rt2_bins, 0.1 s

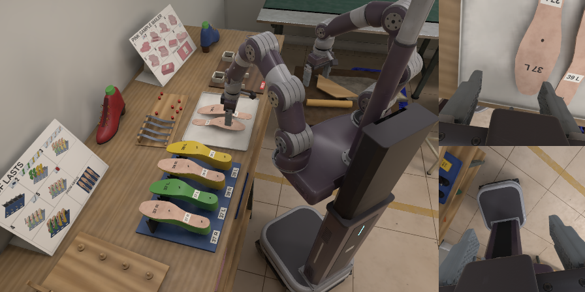R 322 -136 1110, 0 0 -100, 0 -100 0, 94. L 449 214 958, 4 8 -100, 75 -67 -2, 75. Base. Camera -467 724 1946, 60 -29 -75, -48 -88 -4

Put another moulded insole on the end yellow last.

0 128 128 128 128 128 128 0 141 113 121 128 128 128 51 128 128 128
